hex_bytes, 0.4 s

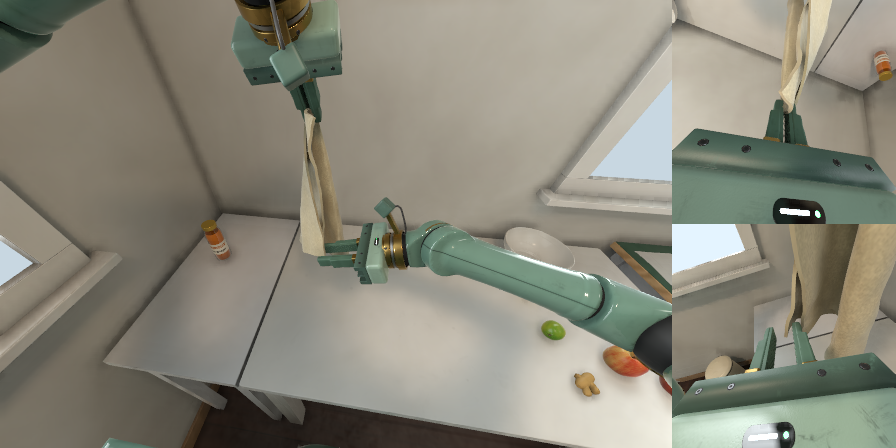R -18 345 292, -91 35 22, 23 0 97, 24. L -37 102 366, 14 85 51, -99 12 8, 4. Base. Head 8 42. Camera 660, 0 67 74, 100 0 0

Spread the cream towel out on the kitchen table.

81D80A886809801802EE2800800800800800800FFF800800800800800
